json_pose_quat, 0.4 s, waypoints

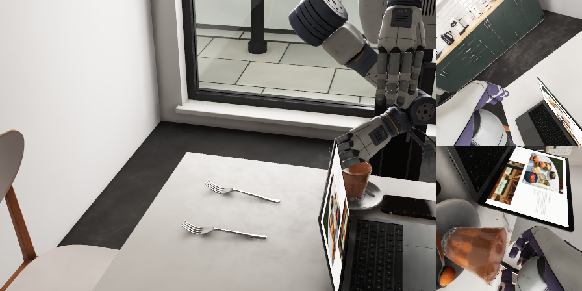R 413 -140 99, -20 -77 -60, 97 -26 0, 10, tips 17 29 106, 18 65 108, 7 43 72, -9 40 64, -21 39 58. L 623 -46 394, 0 0 -100, -100 0 0, 96, tips 15 12 123, 21 -106 124, 4 -106 125, -13 -107 122, -28 -104 102. Camera 1664 -33 843, -83 -27 -49, -29 96 -3
{"right": {"position": [0.413, -0.140, 0.099], "rotation": [0.272, 0.710, 0.546, -0.352], "gripper": 0.010, "thumb": [0.017, 0.029, 0.106], "index": [0.018, 0.065, 0.108], "middle": [0.007, 0.043, 0.072], "ring": [-0.009, 0.040, 0.064], "little": [-0.021, 0.039, 0.058]}, "left": {"position": [0.623, -0.046, 0.394], "rotation": [0.000, 0.707, -0.707, 0.000], "gripper": 0.096, "thumb": [0.015, 0.012, 0.123], "index": [0.021, -0.106, 0.124], "middle": [0.004, -0.106, 0.125], "ring": [-0.013, -0.107, 0.122], "little": [-0.028, -0.104, 0.102]}}

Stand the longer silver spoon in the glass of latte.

{"right": {"position": [0.418, -0.122, 0.120], "rotation": [0.269, 0.709, 0.547, -0.354], "index": [0.017, 0.065, 0.107], "middle": [0.007, 0.043, 0.074], "ring": [-0.009, 0.040, 0.066], "little": [-0.022, 0.040, 0.059]}}
